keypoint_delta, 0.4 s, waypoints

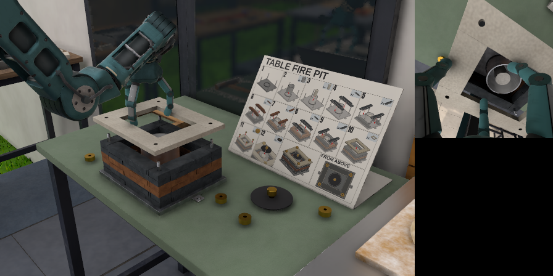R -172 428 1048, -5 100 5, 67 7 -74, 111, tips 0 -74 153, 51 29 154, -51 29 154. Base. Camera 603, -1 44 90, 100 2 0

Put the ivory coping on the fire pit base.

R500513494476498528526503475t500502501i546526479m454527479 B500500500
